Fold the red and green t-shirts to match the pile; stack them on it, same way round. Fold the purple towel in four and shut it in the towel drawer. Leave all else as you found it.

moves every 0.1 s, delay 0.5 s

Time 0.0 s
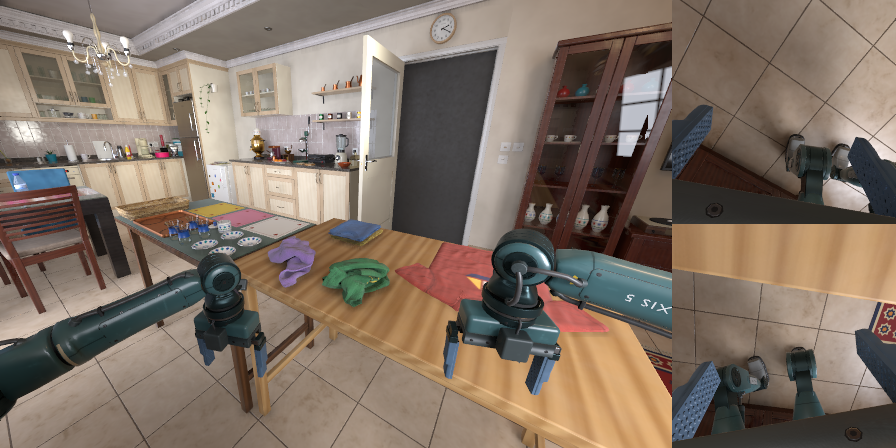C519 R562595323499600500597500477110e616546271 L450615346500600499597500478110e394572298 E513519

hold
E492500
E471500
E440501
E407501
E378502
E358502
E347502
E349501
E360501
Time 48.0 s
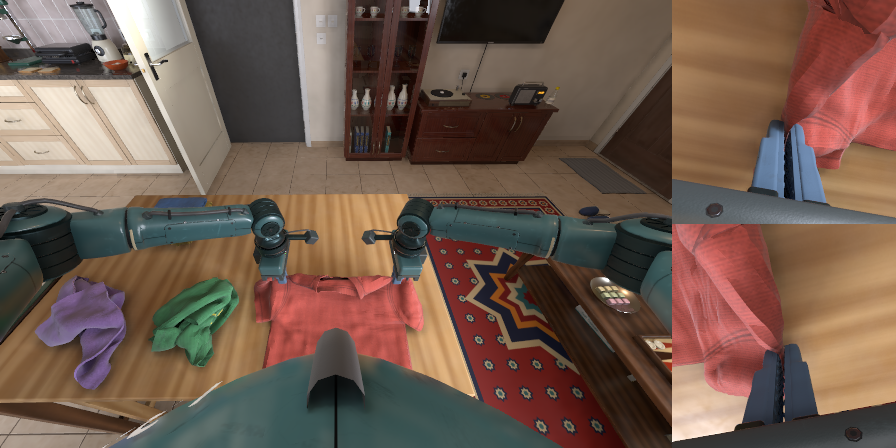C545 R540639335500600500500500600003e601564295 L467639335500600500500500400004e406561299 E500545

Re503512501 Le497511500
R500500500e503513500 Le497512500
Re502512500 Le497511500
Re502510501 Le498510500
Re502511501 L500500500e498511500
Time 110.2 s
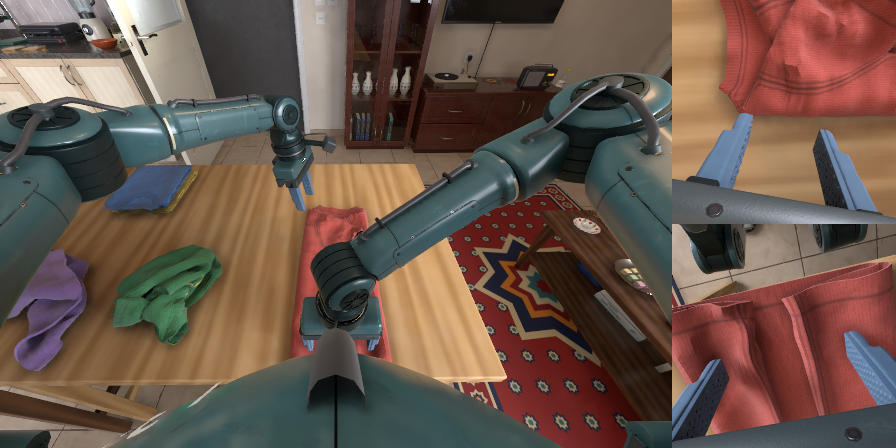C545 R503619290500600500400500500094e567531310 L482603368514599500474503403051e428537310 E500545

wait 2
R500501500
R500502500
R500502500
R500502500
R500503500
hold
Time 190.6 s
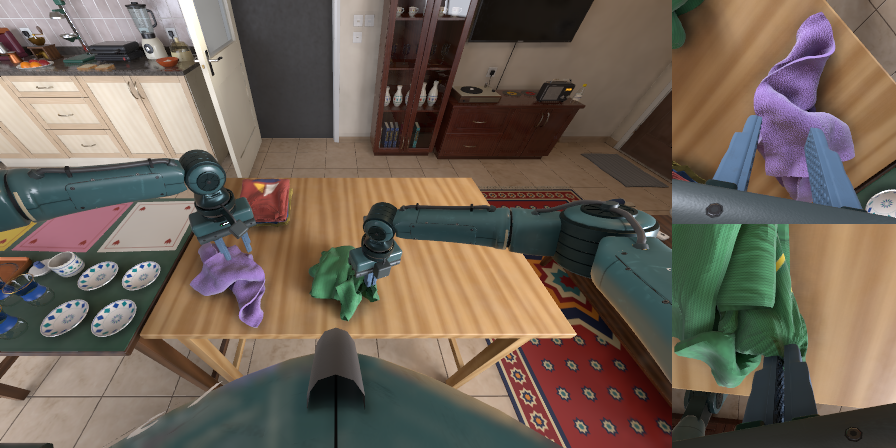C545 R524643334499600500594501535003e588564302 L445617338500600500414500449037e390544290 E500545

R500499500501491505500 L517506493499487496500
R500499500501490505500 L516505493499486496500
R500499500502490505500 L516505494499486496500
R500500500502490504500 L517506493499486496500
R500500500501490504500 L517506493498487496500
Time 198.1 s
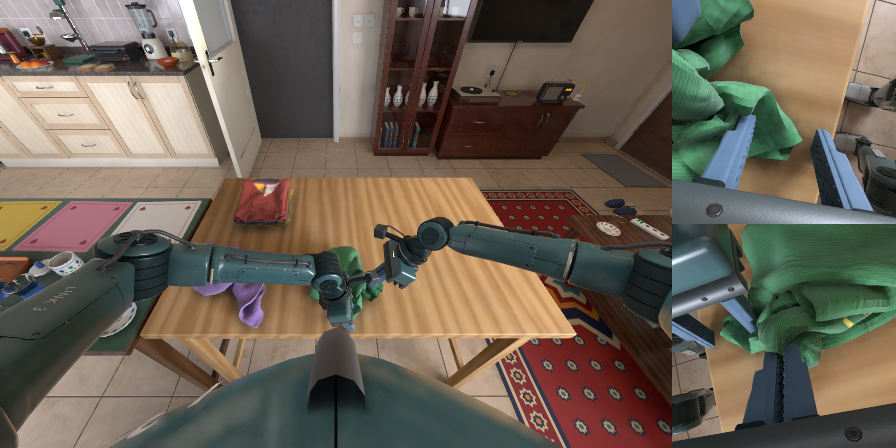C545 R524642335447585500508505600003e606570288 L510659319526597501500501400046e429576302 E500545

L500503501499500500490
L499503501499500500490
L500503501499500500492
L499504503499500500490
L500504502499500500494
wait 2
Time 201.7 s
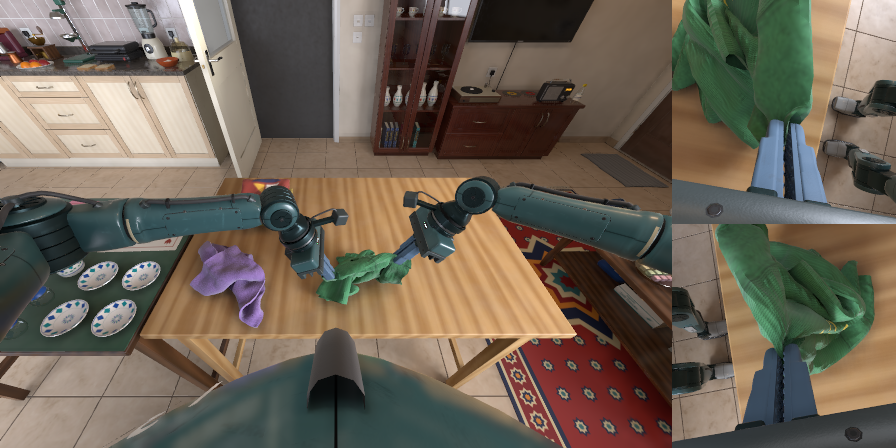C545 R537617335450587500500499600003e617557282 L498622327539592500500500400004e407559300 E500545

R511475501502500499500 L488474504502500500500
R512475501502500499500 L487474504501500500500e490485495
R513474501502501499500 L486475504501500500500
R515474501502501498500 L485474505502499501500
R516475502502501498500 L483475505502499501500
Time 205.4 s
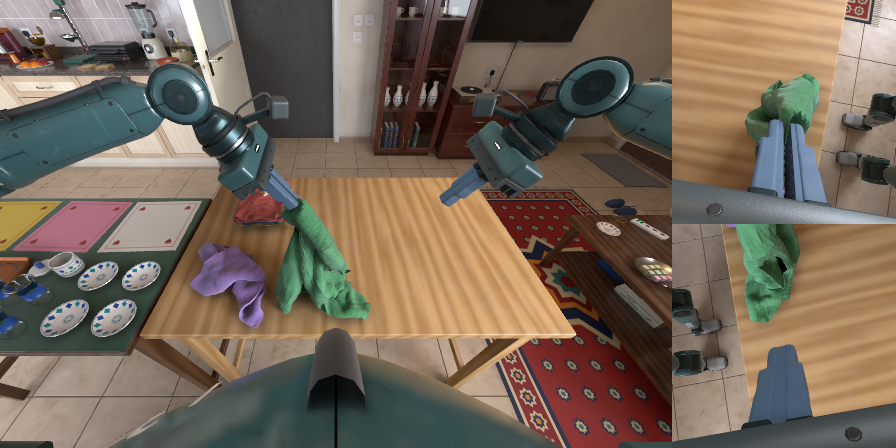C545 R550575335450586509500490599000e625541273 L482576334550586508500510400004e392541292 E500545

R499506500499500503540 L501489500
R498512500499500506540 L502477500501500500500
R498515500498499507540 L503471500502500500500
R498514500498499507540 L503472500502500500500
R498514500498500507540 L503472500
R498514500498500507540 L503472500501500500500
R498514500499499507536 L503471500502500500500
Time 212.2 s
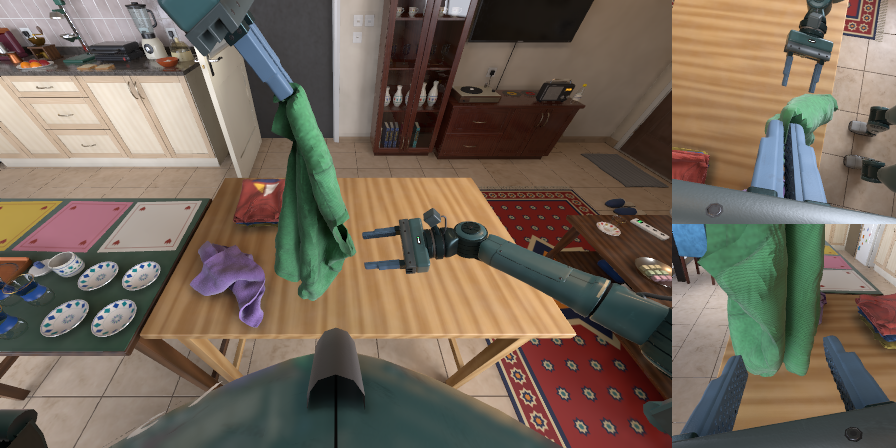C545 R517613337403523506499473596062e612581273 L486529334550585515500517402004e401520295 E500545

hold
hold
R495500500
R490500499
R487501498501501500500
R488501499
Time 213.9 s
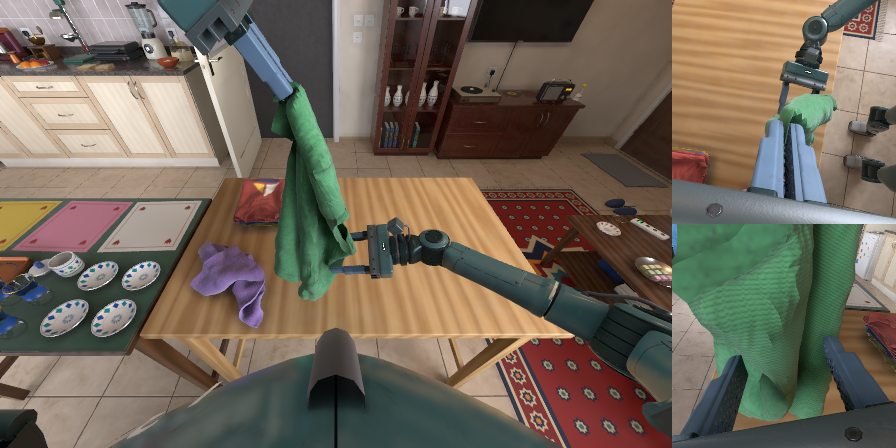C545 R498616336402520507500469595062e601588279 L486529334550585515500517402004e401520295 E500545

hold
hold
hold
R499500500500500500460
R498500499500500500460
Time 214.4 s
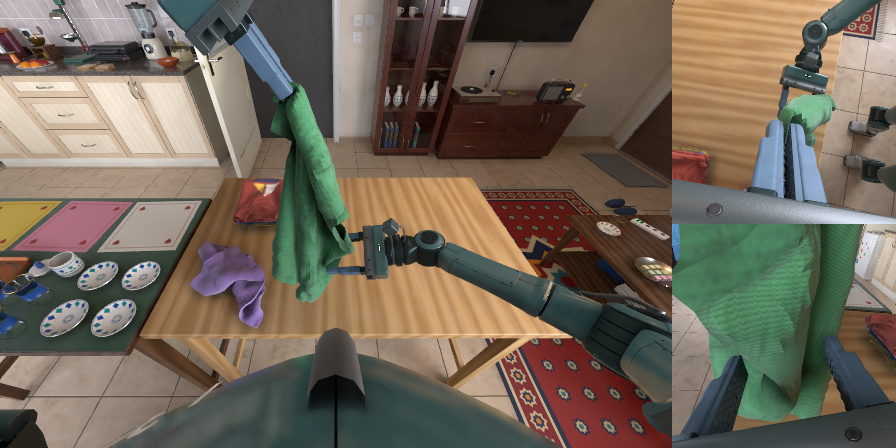C545 R497616336402520507500469595062e600588279 L486529334550585515500517402004e401520295 E500545

R498500499500500500460
R499500499499500500460
R500501500499500500490
R500500500500500500490
R500500500500500500490
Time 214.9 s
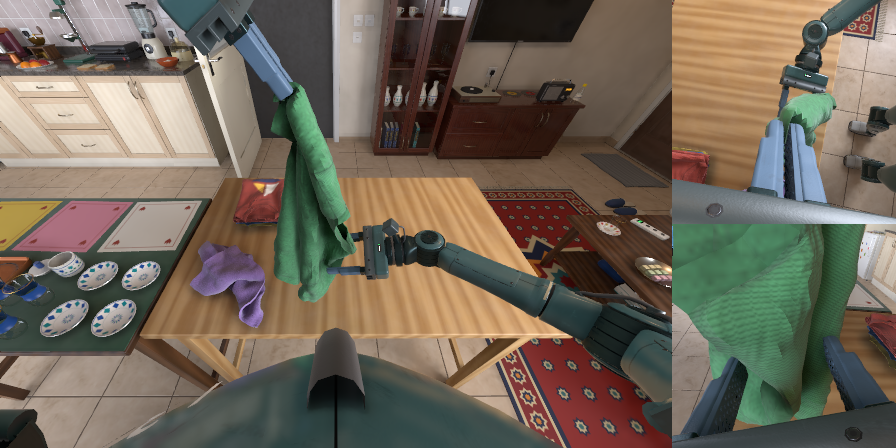C545 R497616336402520507500469595058e600588279 L486529334550585515500517402004e401520295 E500545

R500500500500500500490
R501500500500500500490
R500500500500500500491
R500500500500500500491
R500500500500500500495
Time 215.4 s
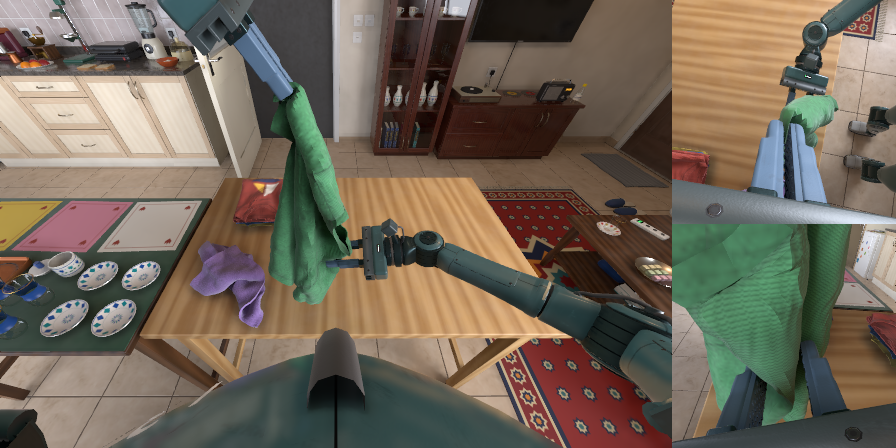C545 R496616336402520507500469595030e600589279 L486529334550585515500517402004e401520295 E500545

hold
R500500500
hold
hold
R500500500500500500490
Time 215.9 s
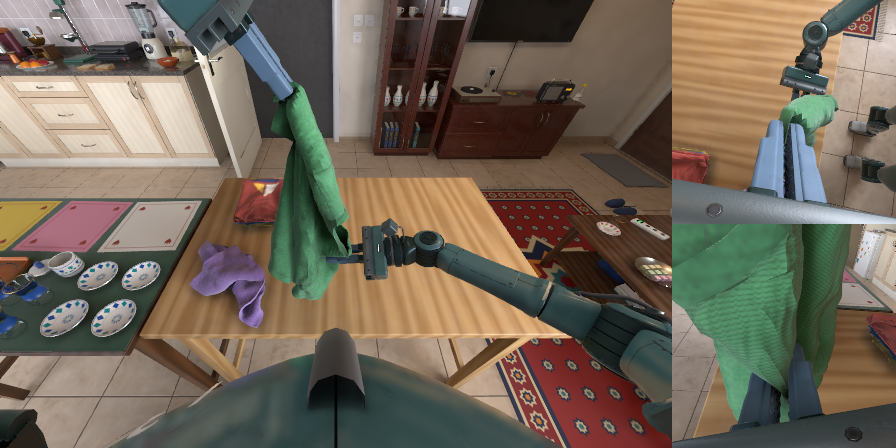C545 R497616336402520507500469595008e600589279 L486529334550585515500517402004e401520295 E500545

hold
hold
hold
hold
hold
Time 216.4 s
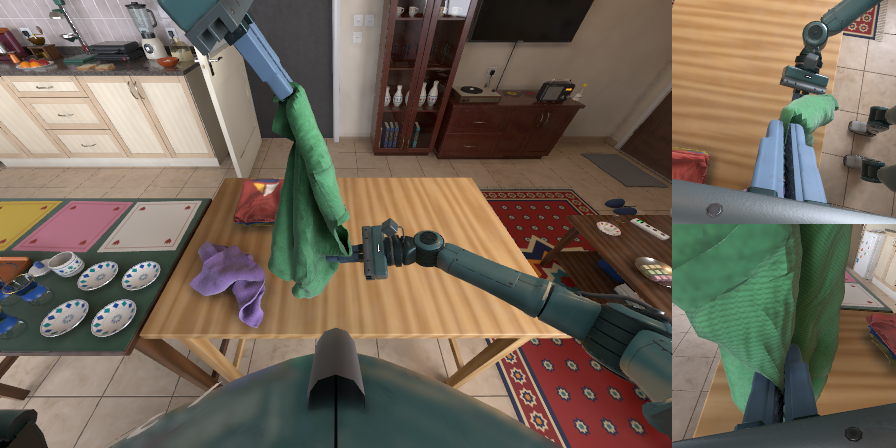C545 R497616336402520507500469595003e600589279 L486529334550585515500517402004e401520295 E500545

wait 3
R507494499499501496500 L496499500
R514489499497502492500 L493499500
R517486500497503490500 L491500500
R517486499497503489500 L491501499500501500500
R517486499496502489500e518465507 L491500499
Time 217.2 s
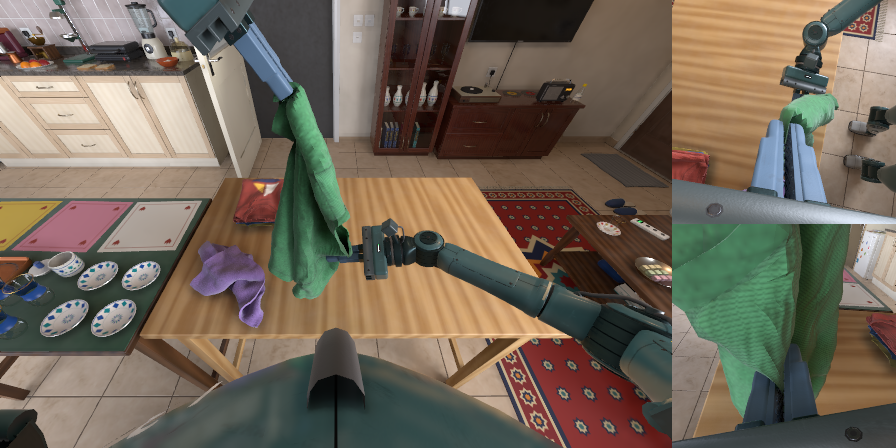C545 R497616336402520507500469595003e600589279 L486529334550585515500517402004e401520295 E500545

R517485499496502490500e516465506 L491500500
R517486499497502490500 L491500500
R517486499497503490500 L492500499
R517484498497502490500 L492502498500500499500
R518482497497502490500 L491504498499500498500
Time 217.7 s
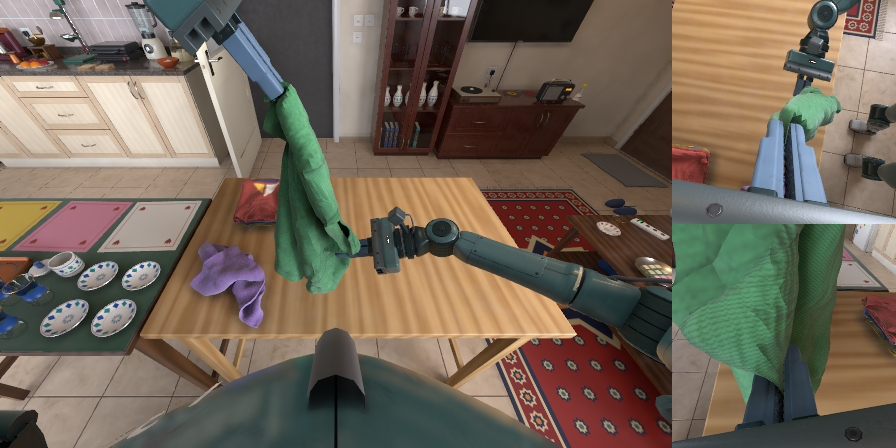C545 R504610335407535510500474596003e610574281 L482529334550585515500517402004e398521294 E500545

R519482497498501490500 L491505499499500498500
R519482498498501491500 L491504499499501498500
R518482498498501491500 L492504498499501498500
R518481498498502491500 L492505498499500497500
R518481497498502490500 L492505498499500497500
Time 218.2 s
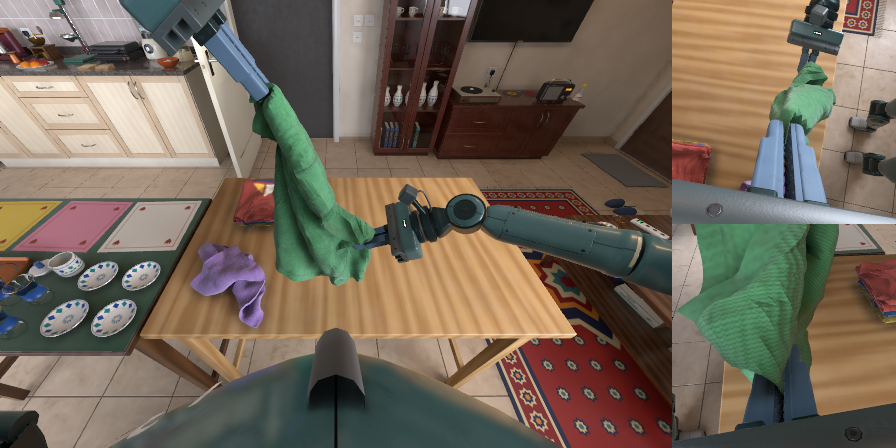C545 R513602335415552511500479598003e617558281 L478530334551585515500517401004e395523291 E500545

R519481497498501490500e506479495 L492504498
R519481497498501491500 L492504498499501498500e492504493
R519481498498501491500 L492505498499501498500e491505492
R516481498498501491500 L493506498499500497500e492506493
R512480498498501491500 L495507498499500497500e493507494
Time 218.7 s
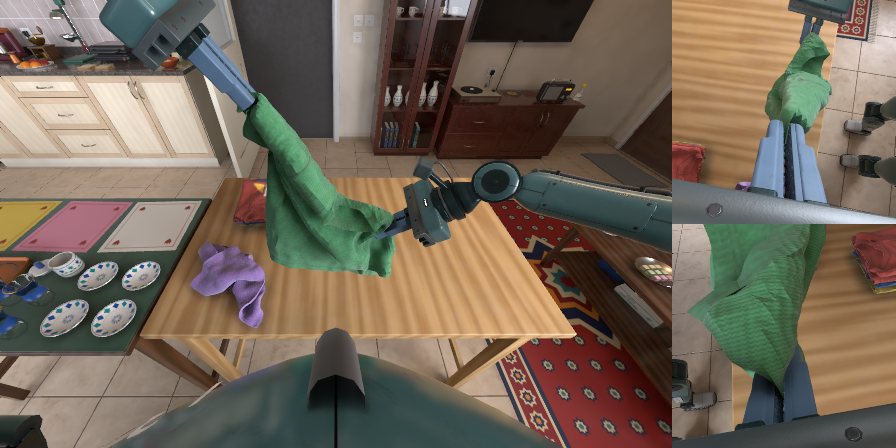C545 R523592333426566511500483599003e621548279 L473532333555583513500515401004e390527289 E500545

R511479498499501491500 L495507498499500498500e494505494
R511479498499501492500 L495507498499500498500
R512479498498501492500 L495506497498500498500
R512479498498501491500 L496507497498501498500
R512479498499501491500 L495507498499501498500
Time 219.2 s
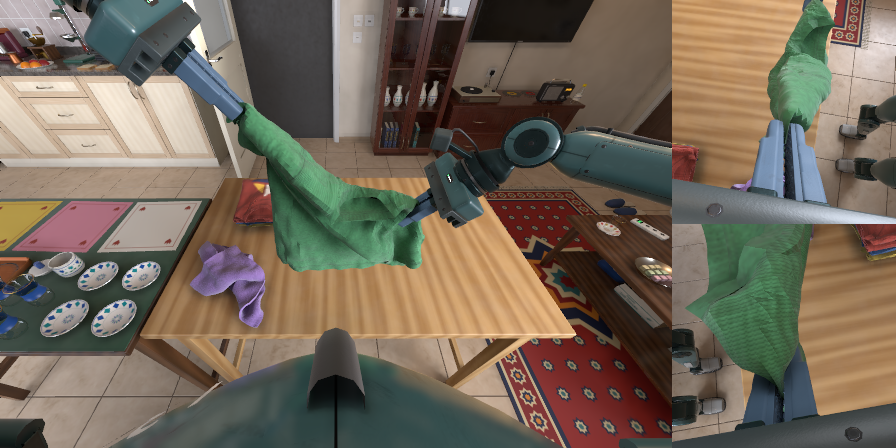C545 R532582332438578510500487599003e623539277 L469535332558580511500513401004e386530285 E500545

R511479498499501491500 L495507498499500497500
R512479498498501492500 L495507498499500497500
R511478498498501492500 L495508498498500498500
R510476498499501491500 L497508499
R509474498500501490500e492480504 L498509499
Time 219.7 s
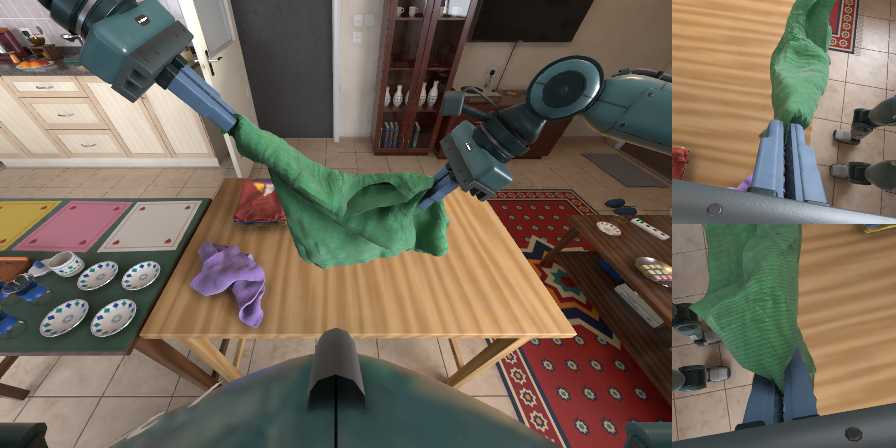C545 R538572331450586509500489599003e622533278 L467538331561579508500511401004e384532283 E500545

R508473499500501490500e491478504 L498510500
R508473499500501490500 L497510500
R508473499500501491500 L498510500
R507475499500501491500 L498509500
R505484499500500494500 L499505500
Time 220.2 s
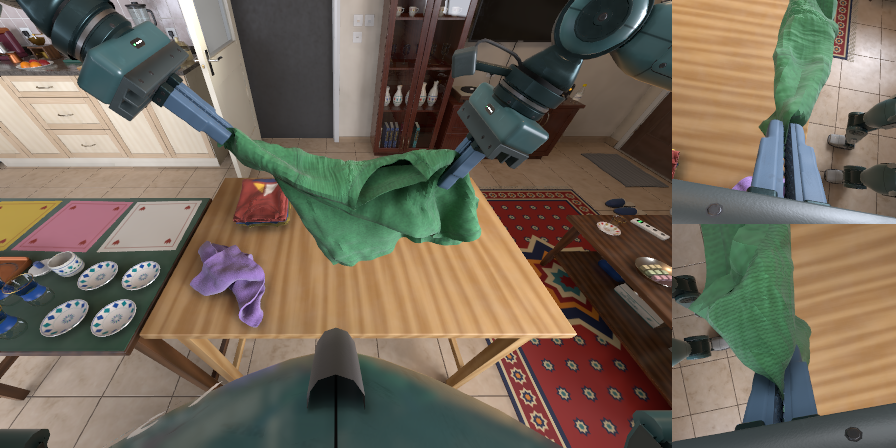C545 R544558330466594508500491600003e619524279 L465543330564576507500509400004e381535279 E500545

hold
hold
R500500500
hold
hold
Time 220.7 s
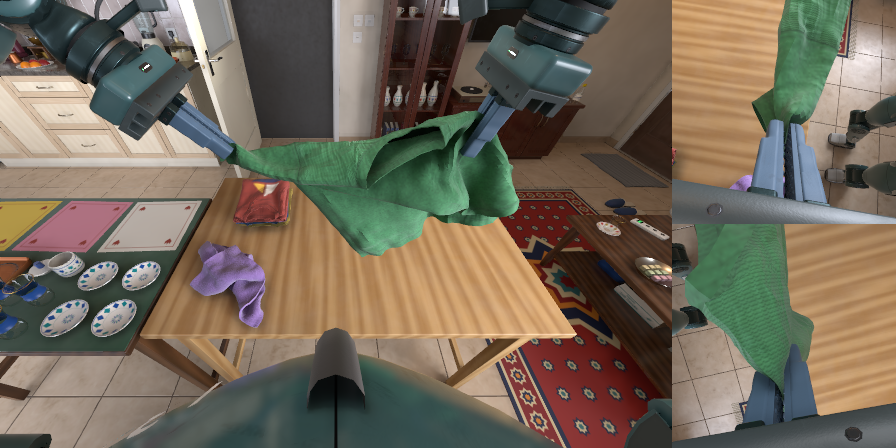C545 R548546329481598509500491600003e615517281 L464548330564576507500509400004e380537278 E500545

hold
hold
hold
hold
hold
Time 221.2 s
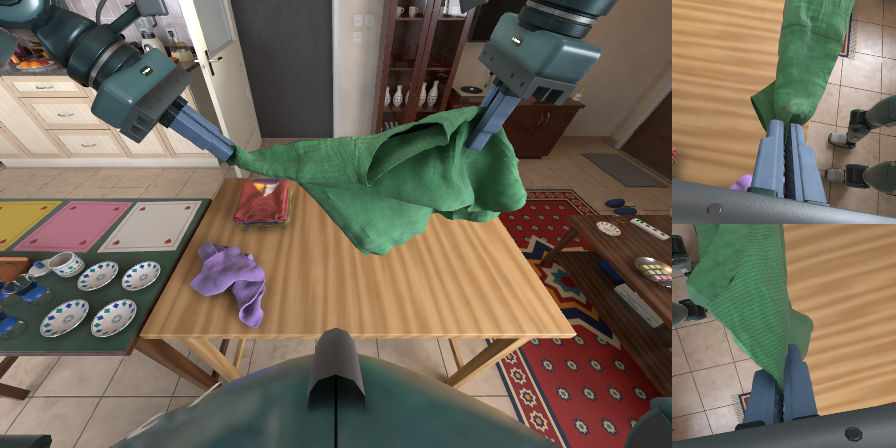C545 R548544329483598509500491600003e614516282 L464548330564576507500509400004e380537278 E500545

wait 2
R497513501500500505500 L502495501501500501500
R494526502500499510500 L505489501
R493533502500499512500 L507486502502500502500
R493531502500499512500 L507486502502500502500
R492531501500499513500e512520491 L505486502502500503500
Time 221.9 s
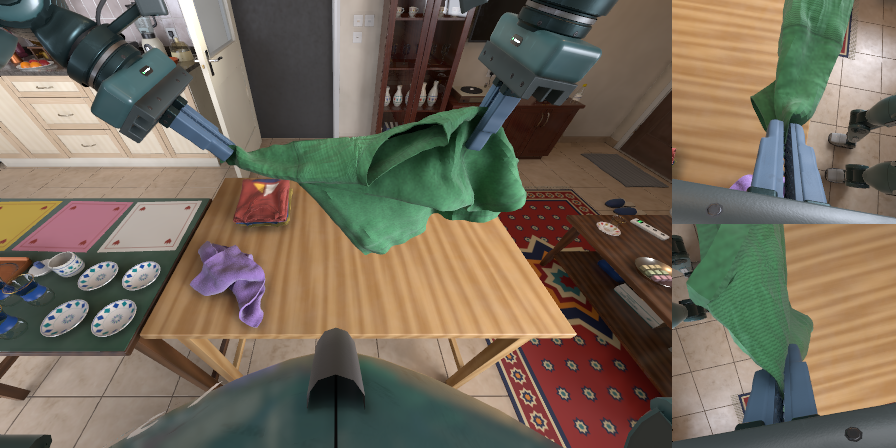C545 R548544329483598509500491600003e614516282 L464548330564576507500509400004e380537278 E500545

R491530501500499513500e511517490 L505486502
R489529501500499512500e508517493 L508488502502499502500
R486528502501499512500 L510489502502499503500
R485526503502498512500 L510490503502500503500
R486525503502498512500 L510490503502500503500
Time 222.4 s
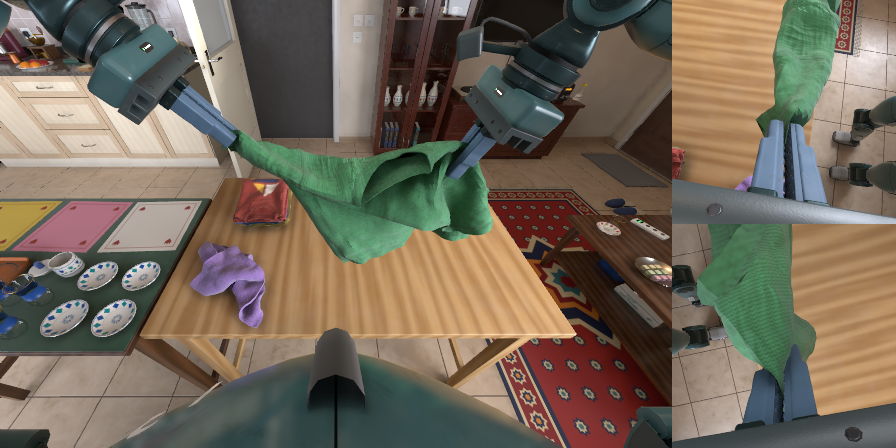C545 R545560330463593508500491600003e620527278 L466541330561578509499512401004e383534282 E500545

R486526503501499512500 L510490503502499503500
R485526502501499512500 L511489503502499503500
R485525502502499512500 L511489503502500503500
R485525503502499512500 L510490503
R483524503502498512500 L509494502501499502500
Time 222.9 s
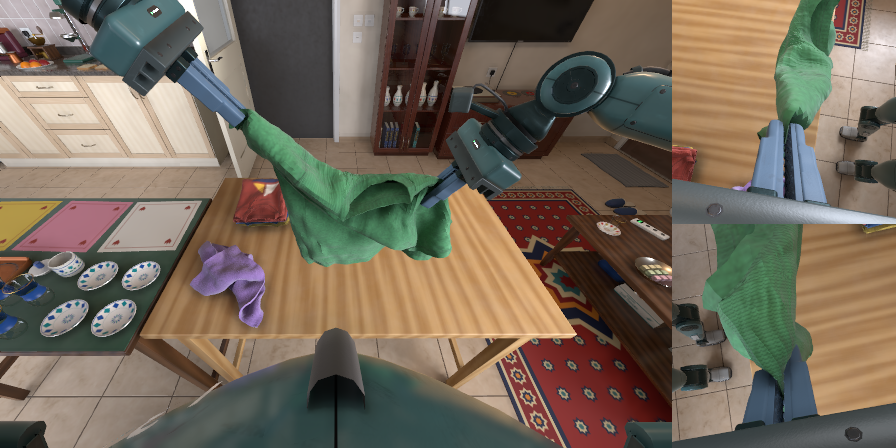C545 R538574332444582509499489599003e623536276 L471535332557581512499515401004e388529286 E500545

R480523502503498512500 L508497501e506492503
R480522502504498512500 L507498501500500501500
R480521503504498512500 L507498501500500501500
R480521503503498512500e492523505 L507498501
R480522503503498512500e490525505 L507499501500500501500
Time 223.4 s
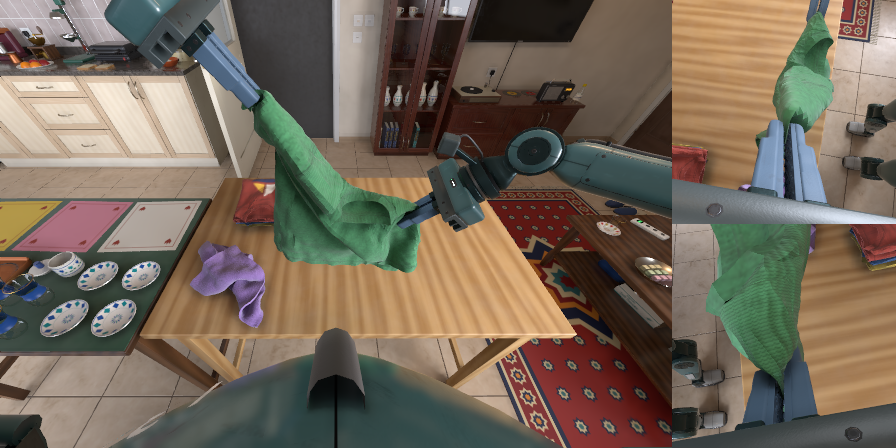C545 R531587333429569510500486599003e624544275 L476531333554583514500517401004e393525290 E500545

R479521502504498513500e489530503 L507499501500500501500
R479521502504498512500 L508499501
R480519502504497511500 L507499501
R480515502503497510500 L506499500
R480515501503498509500 L506500500
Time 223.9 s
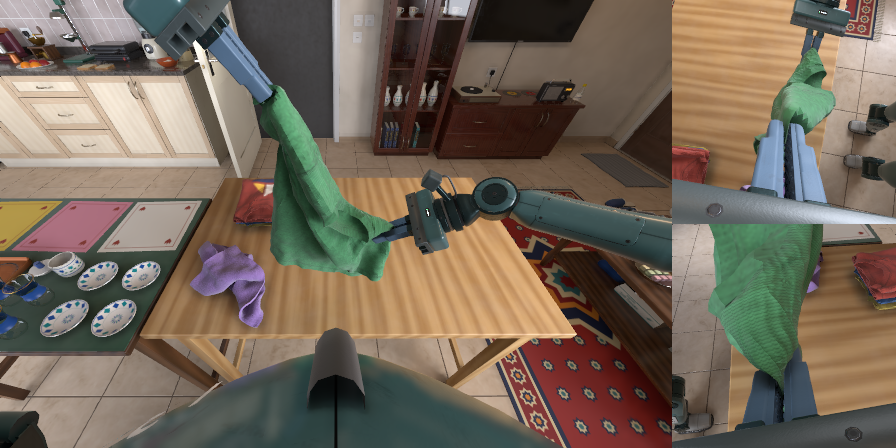C545 R519600334414550510500479598003e620559278 L480530334551585515500517402004e397522293 E500545

R480515500503498509500 L506500501
R480515500504497509500 L506500501500500501500
R481514501503498509500 L505500501
R488509500502499506500 L503499500
R496503500 L501499500
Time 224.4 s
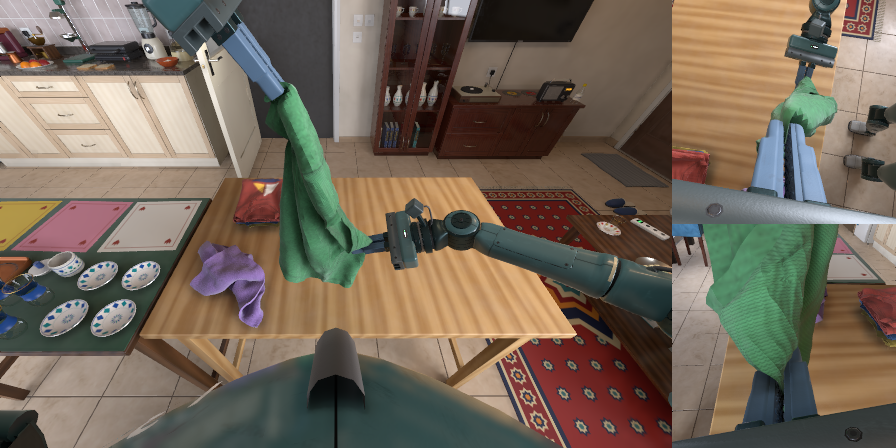C545 R508609335405531508500473596003e612575279 L484529334551585515500517402004e399521294 E500545

hold
R500500500
hold
R500500500500500500527
R500500500500500499500
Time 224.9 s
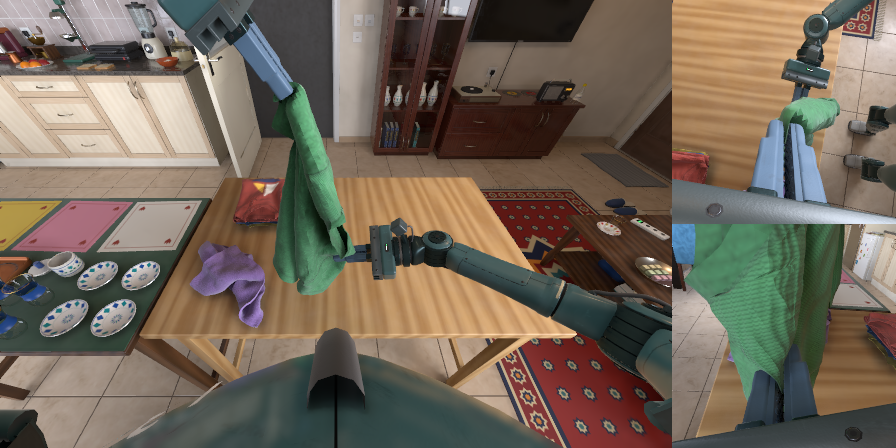C545 R501615335402519507501469595003e604586278 L486529334550585515500517401004e401520295 E500545

R500501499500499499500
R501501499500499499500
hold
hold
hold
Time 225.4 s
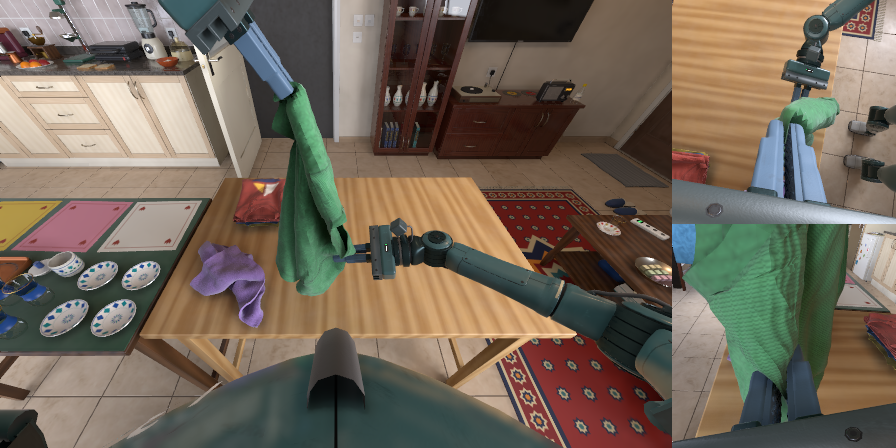C545 R500615335402519507501469595011e603586278 L486529334550585515500517402004e401520295 E500545

hold
hold
hold
hold
hold
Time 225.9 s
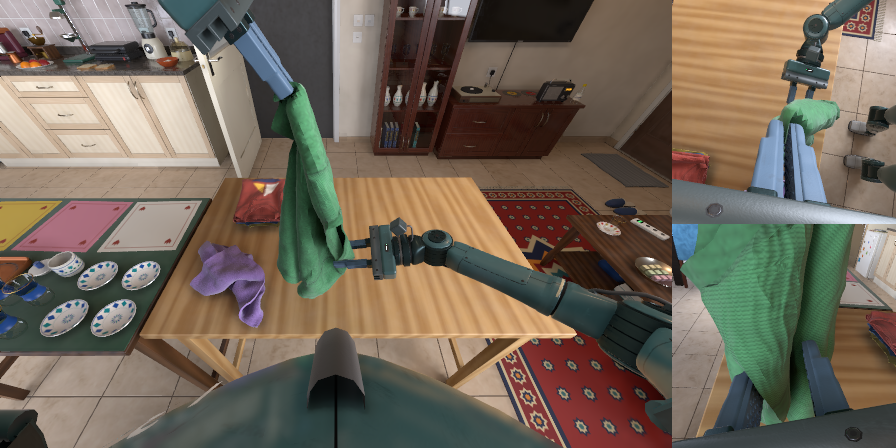C545 R501615335402520506499469595030e604586278 L486529334550585515500517402004e401520295 E500545

hold
hold
hold
hold
hold
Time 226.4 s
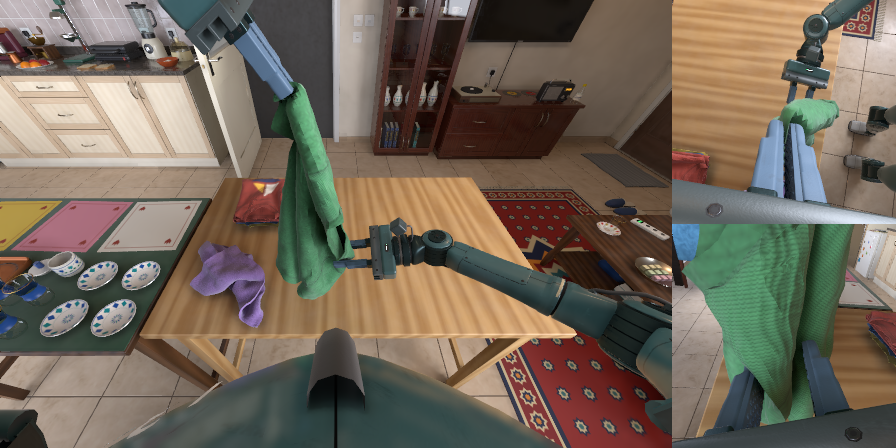C545 R501615335402520506499469595030e604586278 L486529334550585515500517402004e401520295 E500545

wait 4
R501499499
R503499497
R504499496 L500500500
R504499497
R502499499500501500500
hold
R500500499
hold
hold
R500500500500499501470
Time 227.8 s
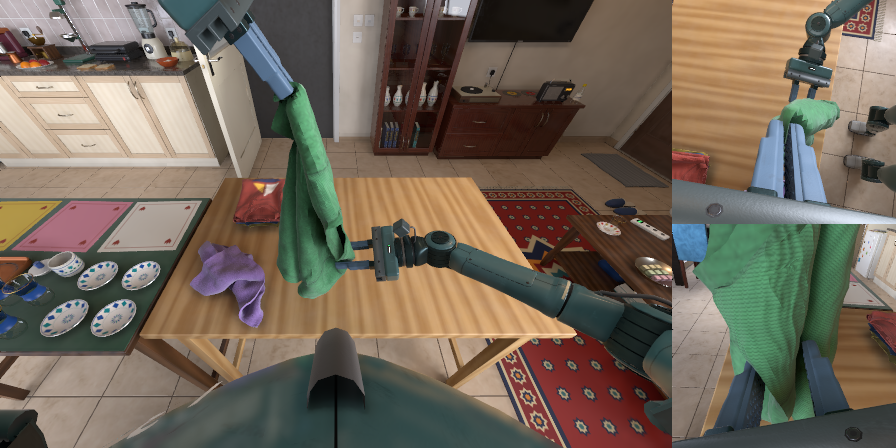C545 R502615334402520506500469595030e605585277 L486529334550585515500517402004e401520295 E500545

hold
R500501500
hold
hold
hold
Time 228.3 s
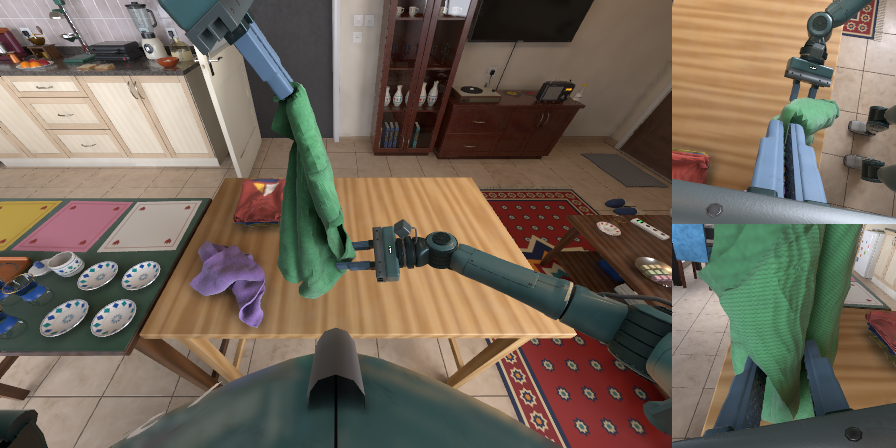C545 R502615333402520507500469595030e605586277 L486529334550585515500517402004e401520295 E500545

hold
hold
hold
hold
hold
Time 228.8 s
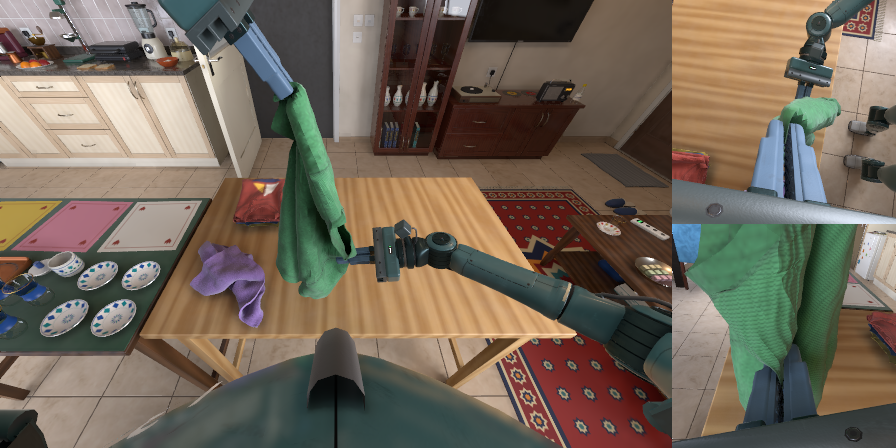C545 R502615333402519506500469595002e605586277 L486529334550585515500517402004e401520295 E500545

hold
hold
hold
hold
R508492500499501494500 L495500500
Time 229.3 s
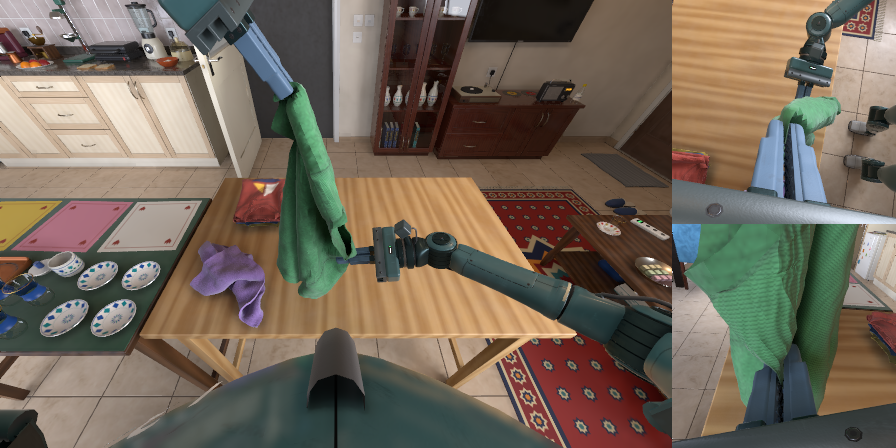C545 R502615333402519506500469595002e605586277 L486529334550585515500517402004e401520295 E500545

R516484499497503488500 L490500499
R520480499495504486500 L488500499
R520482499495504486500 L488500498
R520481500495503486500 L488500499
R520481500495503486500e514459504 L488500499
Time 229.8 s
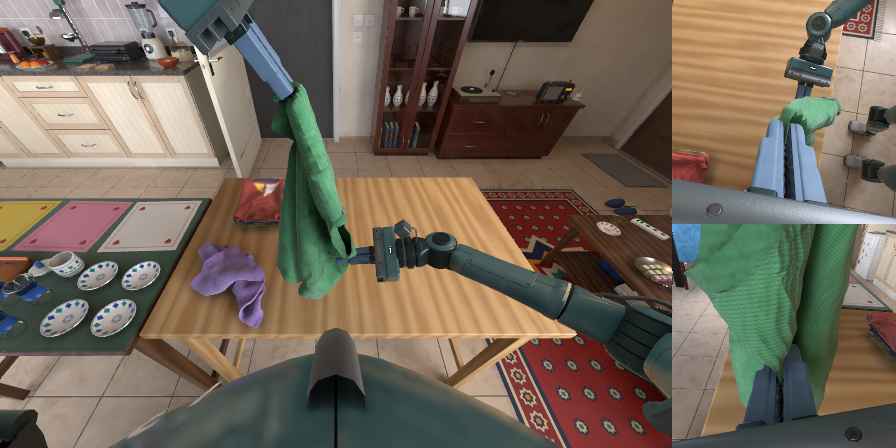C545 R502615333402520506499470595002e607584277 L486529334550585515500517402004e401520295 E500545

R519480499496503487500e512462502 L489502498500500499500
R519479499497503488500e510468499 L489504498499500497500
R519479498497502488500e509472497 L489506498499500497500
R519478499497502488500e507474497 L489506498499500497500
R519478499498502488500e505477497 L490506497499501497500
